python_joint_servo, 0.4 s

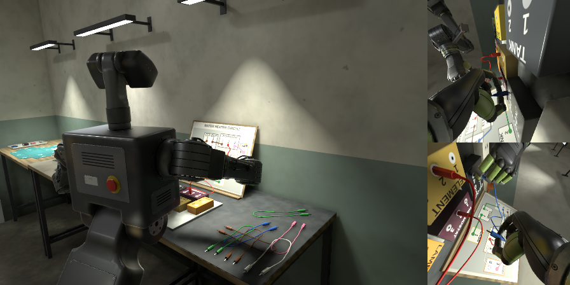R joints 69 12 -92 111 -5 -84 17, 512 56 162, 83 -35 -43, 43 90 10, 0, tips 18 35 106, 19 55 108, 7 45 63, -10 43 56, -22 42 51. L joints 25 51 -30 90 121 -58 -140, 504 203 72, 70 -48 -52, 50 86 -12, 1, tips 20 -34 107, 23 -56 109, 7 -45 63, -10 -43 56, -22 -42 51. Torso joints 405. Base. Camera -566 -607 564, 87 46 -21, 46 -89 -4
right.servo_j([1.204, 0.212, -1.600, 1.930, -0.081, -1.458, 0.302])
right.gripper.move(0.000)
right.move_thumb(0.018, 0.035, 0.106)
right.move_index(0.019, 0.055, 0.108)
right.move_middle(0.007, 0.045, 0.063)
right.move_ring(-0.010, 0.043, 0.056)
right.move_little(-0.022, 0.042, 0.051)
left.servo_j([0.437, 0.897, -0.532, 1.576, 2.115, -1.010, -2.444])
left.gripper.move(0.001)
left.move_thumb(0.020, -0.034, 0.107)
left.move_index(0.023, -0.056, 0.109)
left.move_middle(0.007, -0.045, 0.063)
left.move_ring(-0.010, -0.043, 0.056)
left.move_little(-0.022, -0.042, 0.051)
torso.move(0.405)
base.move(0.000, 0.000, 0.000)

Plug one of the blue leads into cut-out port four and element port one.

right.move_thumb(0.019, 0.043, 0.102)
right.move_index(0.020, 0.047, 0.102)
right.move_ring(-0.011, 0.042, 0.056)
left.servo_j([0.434, 0.892, -0.530, 1.559, 2.117, -1.018, -2.458])
left.gripper.move(0.000)
left.move_thumb(0.024, -0.062, 0.087)
left.move_index(0.025, -0.030, 0.086)
left.move_middle(0.007, -0.045, 0.064)
left.move_ring(-0.010, -0.043, 0.057)
left.move_little(-0.021, -0.042, 0.051)
